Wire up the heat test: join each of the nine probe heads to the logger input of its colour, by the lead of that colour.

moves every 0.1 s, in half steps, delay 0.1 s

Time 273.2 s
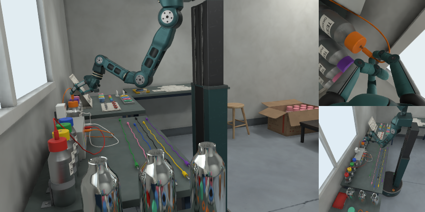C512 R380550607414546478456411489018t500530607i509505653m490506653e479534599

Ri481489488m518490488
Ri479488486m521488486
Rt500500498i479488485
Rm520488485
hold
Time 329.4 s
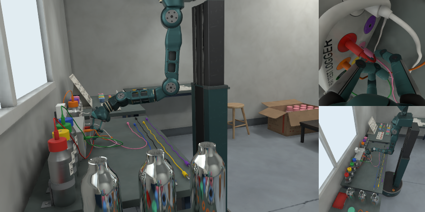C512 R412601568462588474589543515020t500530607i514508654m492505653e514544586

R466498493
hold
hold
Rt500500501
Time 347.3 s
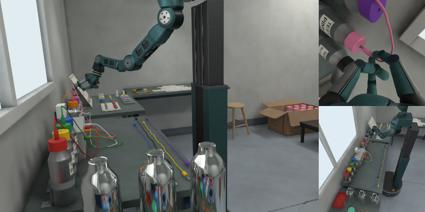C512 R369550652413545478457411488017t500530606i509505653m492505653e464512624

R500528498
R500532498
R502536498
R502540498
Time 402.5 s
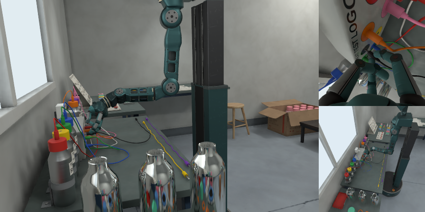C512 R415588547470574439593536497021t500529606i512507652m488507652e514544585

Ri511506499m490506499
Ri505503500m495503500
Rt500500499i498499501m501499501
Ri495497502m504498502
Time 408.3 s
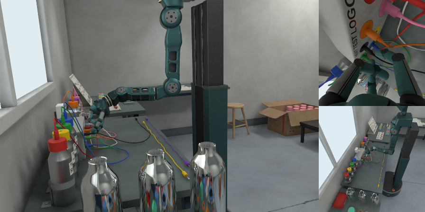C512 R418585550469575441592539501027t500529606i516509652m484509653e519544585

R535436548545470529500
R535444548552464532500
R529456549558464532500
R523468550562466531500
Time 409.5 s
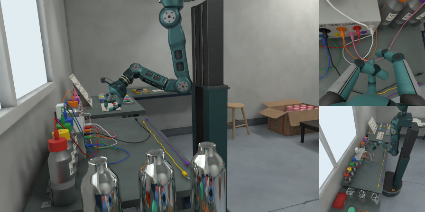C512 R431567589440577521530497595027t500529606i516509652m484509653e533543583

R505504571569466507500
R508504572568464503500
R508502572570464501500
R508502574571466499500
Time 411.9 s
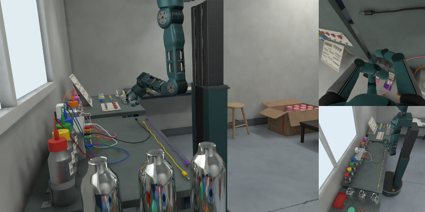C512 R454579668451578538466522409027t500529606i516509652m484509653e521544583

R516546535524464440500
R514550536522466442500
R509554533519470449500
R506554527513474458500
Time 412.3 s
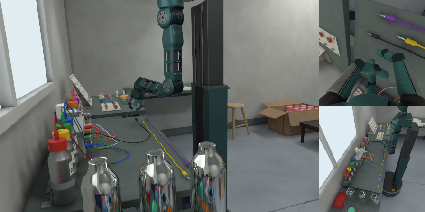C512 R458589674475588541500542409027t500529606i516509652m484509653e518544587

R504546518507484474500
R500532510504492489500
R500518502
R500508500
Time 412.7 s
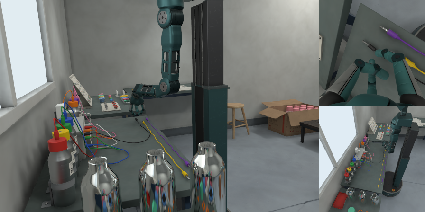C512 R459599679489589544522545414027t500529606i516509652m484509653e514544591

hold
hold
hold
hold
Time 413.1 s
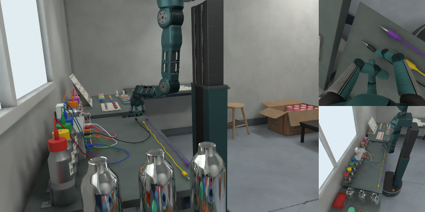C512 R459599679488589544522546414027t500529606i516509652m484509653e514544591

R496512511
R492524520500500498500
R493528524
R495526522
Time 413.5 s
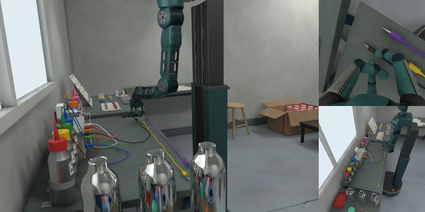C512 R458603682489589544522545414027t500529606i516509652m484509653e511544594

R497522515
R498518509
R499514504
R498512502
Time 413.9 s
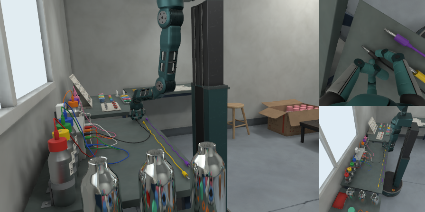C512 R458608685489589544522545414027t500529606i516509652m484509653e509543597

R500508500
hold
hold
Ri500500501m499501500
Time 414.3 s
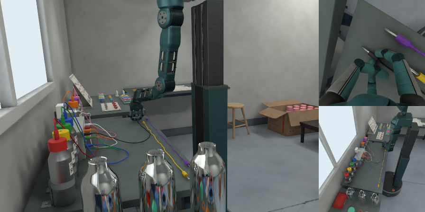C512 R457608685489589544522545414026t500529606i515509652m485509652e509543597

hold
Ri482490491m518490490
R500504500i480488487m519489489
hold
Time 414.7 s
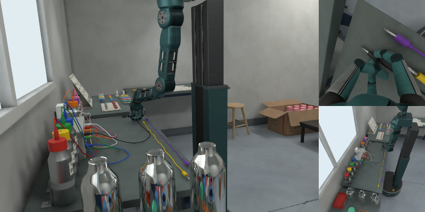C512 R457609685489589544522545414021t500529606i512507651m488507651e509543597

Ri483491488m515492491
Ri484491489m516492491
hold
hold
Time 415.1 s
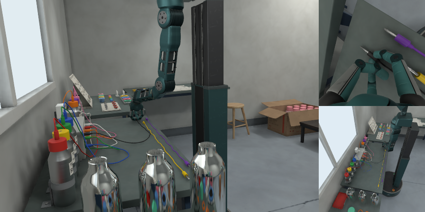C512 R457609685489589544522545414021t500529606i511507651m488507651e508543597

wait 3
R500480502500502502500
R499454504501504504500
R491428504500508508500
R480412502495512513500
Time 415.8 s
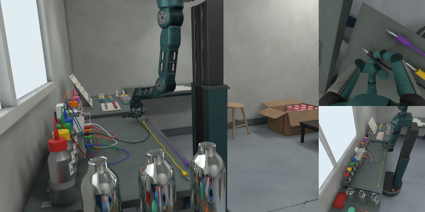C512 R457600685488589544518546413021t500529606i511507651m488507651e510543596

R460398505488520529500
R440392507483526543500
R428392506477532552500
R421396505472534557500
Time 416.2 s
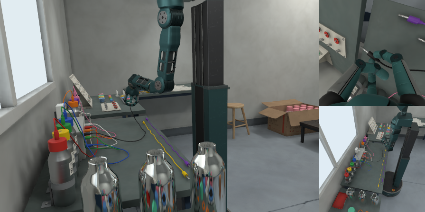C512 R445578686469587538489537408021t500529606i511507651m488507651e505542600

R418400501466532559500
R415402496462530560500
R414406490459528556500
R410410489455526555500
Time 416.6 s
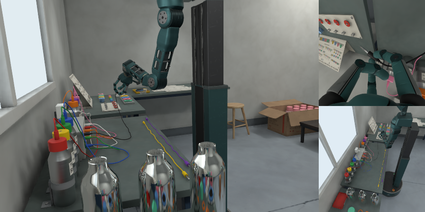C512 R426556686440576527459500409021t500529606i511507651m488507651e495537610

R403418486450526550500
R399430485445524547500
R394450482442524541500
R393468480438526534500
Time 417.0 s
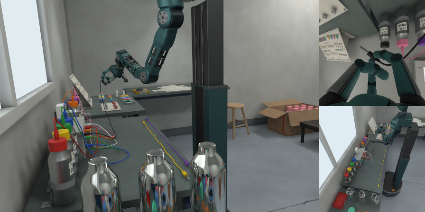C512 R404541683420558514452451427021t500529606i511507651m488507651e484529620

R392486476435526529500
R396498474433528523500
R399506471434532517500
R406508472439532511500
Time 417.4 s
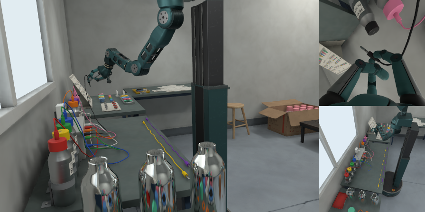C512 R381539677412547507453417471021t500529606i511507651m488507651e471517627

R419514475450528507500
R435520482464524504500
R459520489480514502500
R479516496490506500500
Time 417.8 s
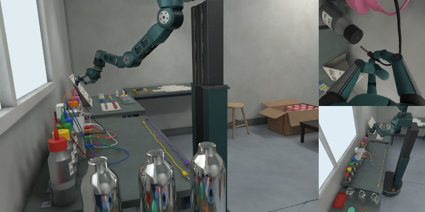C512 R366543673411545509455411503021t500529606i511507651m488507651e462506629

R492510500
R496504501
hold
hold
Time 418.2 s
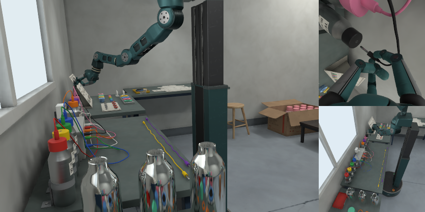C512 R365544674411546509455411505021t500529606i511507651m488507651e461504629

hold
hold
hold
hold
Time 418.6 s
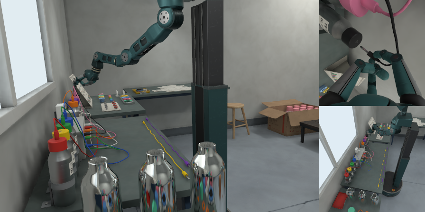C512 R365544673412546509455411505021t500529606i511507651m488507651e461504629

hold
R495510497
R491520496500500502500
R493522497
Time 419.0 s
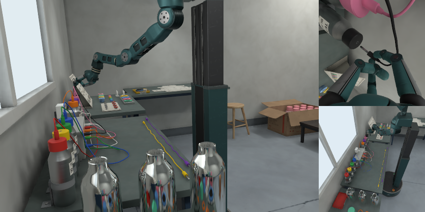C512 R364547673411545509455411505021t500529606i511507651m488507651e460503629

R498518500
R500512500
R502510500
R502510500
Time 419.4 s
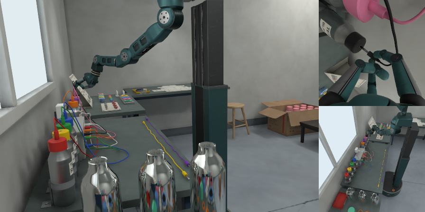C512 R364550673411545509455411505021t500529606i511507651m488507651e460503629

R502512500
hold
hold
hold
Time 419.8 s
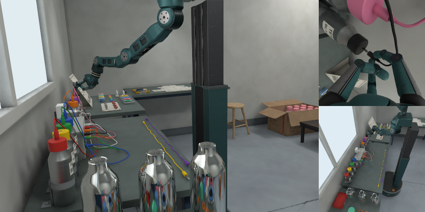C512 R364551673411545509455411505021t500529606i511507651m488507651e460503629

hold
R500504500
R500508500
R500510500
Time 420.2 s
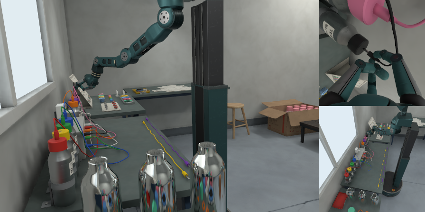C512 R364552673411545509455411505021t500529606i511507651m488507651e460502630

R500514498
R500516498
R500514498
R500510500
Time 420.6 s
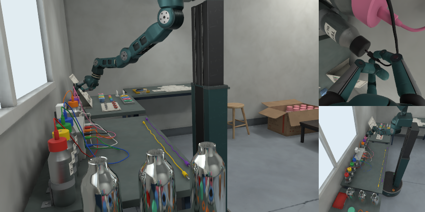C512 R364554673411544509456410504021t500529606i511507651m488507651e459502630

hold
hold
hold
hold
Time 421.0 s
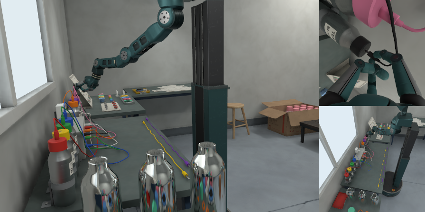C512 R364554673411544509456410504021t500529606i511507651m488507651e459501630

Rt500500499i502501498m497501499
Ri510506499m493504500
Ri510506498m491505499
Ri510506500m492504500
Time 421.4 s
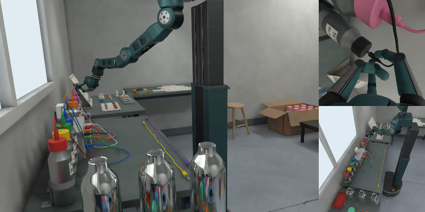C512 R364555673411545509455411505030t500529605i518510649m482510650e459501630

Rt500500501i501500502m500500501
Ri496498503m504498502
Ri494496503
Rm504498501
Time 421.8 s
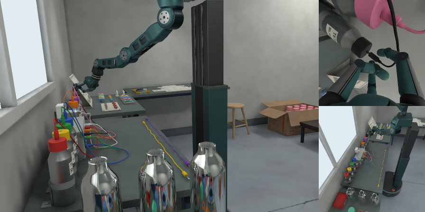C512 R364555673411545509455411505031t500529606i518511652m482510652e459501630

hold
hold
hold
R500486500
R498476502
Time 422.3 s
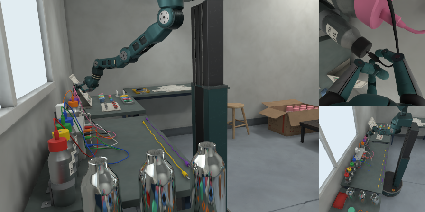C512 R364555673411545509455411505027t500529606i516509652m484509652e459501630

R497476503
R496482501
R496490501
hold
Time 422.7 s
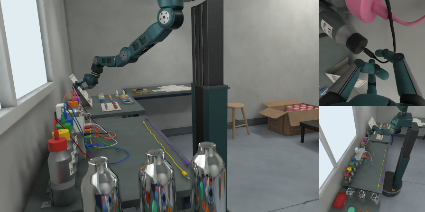C512 R363550673411545509455411505027t500529606i516509652m485509652e459501630

hold
hold
hold
Ri488493497m512493497
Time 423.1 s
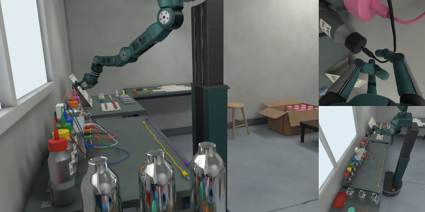C512 R363550674411545509455411505027t500529606i516509652m485509652e459501630

hold
hold
Ri488493496m509495497
Ri485491493m514492493
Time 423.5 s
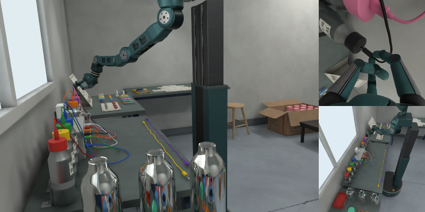C512 R363550674411545509455411505018t500529606i510506652m491505652e459501630

Ri483490492m517490491
Ri481489488m519489488
Rt500500499i479488486m521488486
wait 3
R498506498
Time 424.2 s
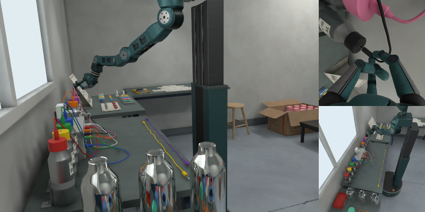C512 R363550674411545509456411505016t500529605i509505653m492505653e459501630

R498510498
R498516498
R500522500
R502526500
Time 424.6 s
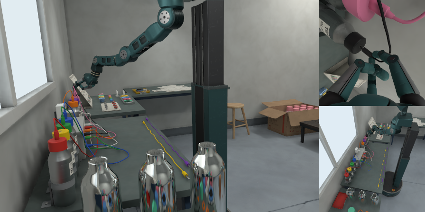C512 R362550674411544509456410504016t500529605i509505653m492505653e458500630

R502530500
R500530498
R500528498
R502524498
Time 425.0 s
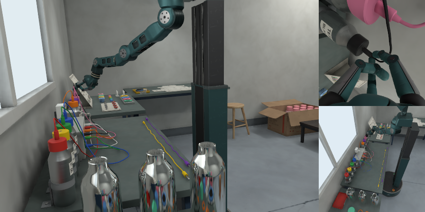C512 R362553674410544509457410504016t500529605i509505653m492505653e458498631

R502524498
hold
hold
R502514498
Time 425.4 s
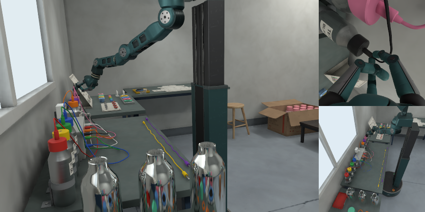C512 R362553674410543509457410504016t500529605i509505654m492505653e457497631

R502506498
R500502498
R500500498
hold
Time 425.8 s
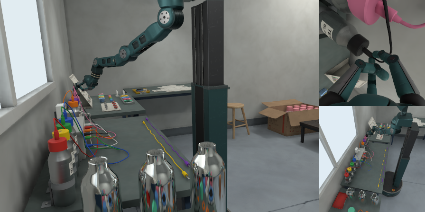C512 R363553674411545509456411505016t500529606i509505654m492505653e458499630

R500500498
hold
R500500500
Rt500500501i506504500m492504500
Ri511506500m490506499
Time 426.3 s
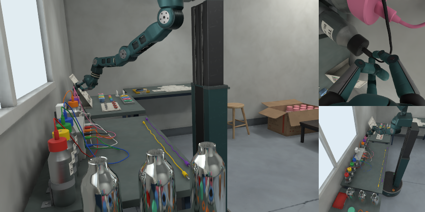C512 R363553674411545509455411505017t500529606i510506653m491505653e458499630

Ri510506499m490506499
Ri508505500m491505500
Ri501501500m498501501
Rt500500499i498499500m502499501
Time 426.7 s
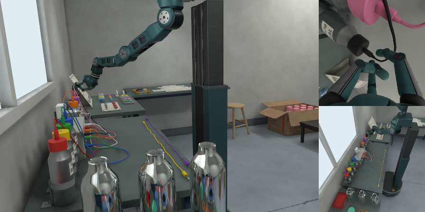C512 R363553674411545509455411505032t500529606i518511653m481511652e458499631

hold
Ri498499500
hold
Rt500500501
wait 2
R508496500m501500500
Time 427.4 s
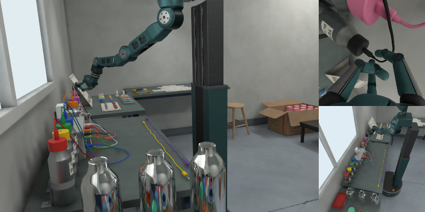C512 R363553674411545509455411505027t500529606i515509652m484509653e458499631

R521494502502500500500
R541492501508496500500
R557492500517494502500
R577500495531488503500
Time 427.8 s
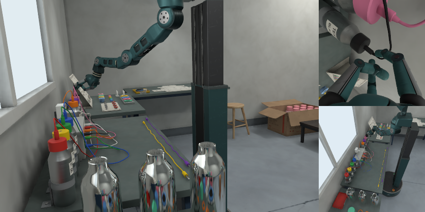C512 R369551674411545509455411500027t500529606i515509652m484509653e466512627

R590508492546482502500
R604518488558476495500
R613524483567474489500
R620526480572472482500
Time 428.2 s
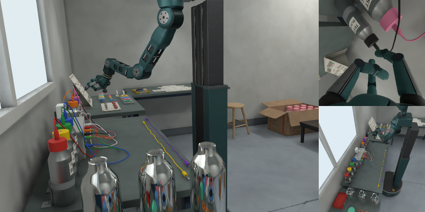C512 R389554671411543512455419463026t500529607i515509652m485509652e484532615

R626526478570472474500
R628526476568474467500
R624528475568474463500
R619528474564474457500
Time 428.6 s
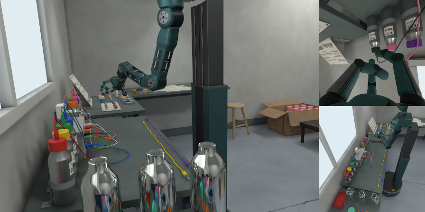C512 R416560666419555519454458422026t500529606i515509652m485509652e504542598

R617528474561474450500
R615532473554474445500
R613538473549474442500
R609548474544474439500
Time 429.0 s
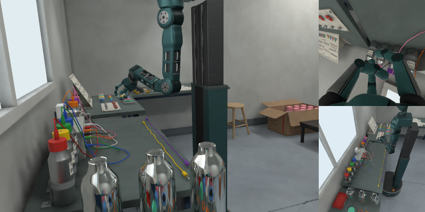C512 R442567660439572531466511407026t500529606i515509652m485509652e522544583

R605560473537472437500
R597574475529472434500
R589584476522470434500
R568588483517474445500
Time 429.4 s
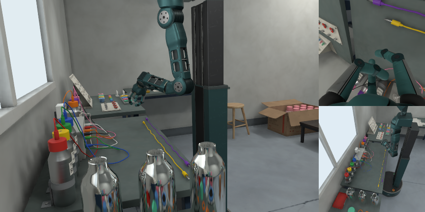C512 R464581655470586541499543410026t500529606i515509652m485509652e534542573

R547584490510480461500
R526568496505488476500
R511546502502494489500
R503526503
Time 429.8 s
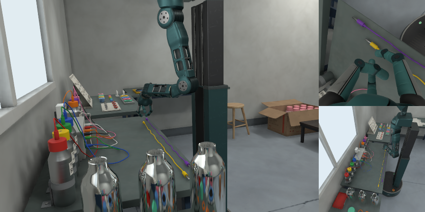C512 R474597653487589544523546414026t500529606i515509652m485509652e536541572

R500510502
R500502500
hold
R500502500
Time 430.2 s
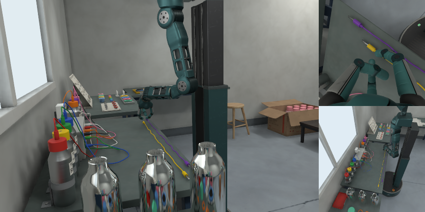C512 R474599653487589544523546414026t500529607i515509652m485509652e536542572

hold
hold
R496510511500502498500
R494520520
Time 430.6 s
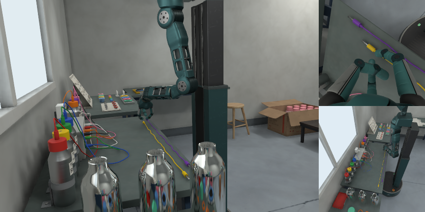C512 R474600653488589544523545414026t500529606i515509652m485509652e535542573

R493526522
R495526522
R495522515
R496518509
